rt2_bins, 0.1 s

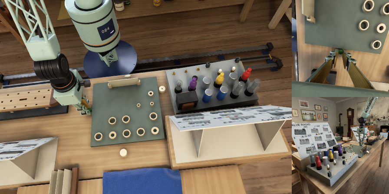R 576 -445 35, 0 -1 -100, 79 -61 1, 20. Base. Camera 1109 -458 880, -39 27 -88, 68 73 -8

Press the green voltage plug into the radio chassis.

0 128 128 130 128 128 128 255 128 128 128
